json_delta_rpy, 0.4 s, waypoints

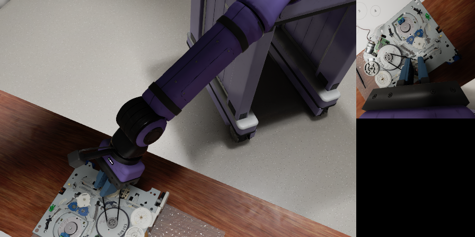R 709 -896 100, 17 -56 -81, -95 -31 1, 13. Camera 1018 -842 780, -51 19 -84, 35 94 0

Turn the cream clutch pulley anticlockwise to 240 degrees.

{"arm": {"position": {"x": 2.0, "y": 0.9, "z": -0.4}, "rotation": {"roll": 0.0, "pitch": 0.0, "yaw": 17.3}, "grip": 0.11}}
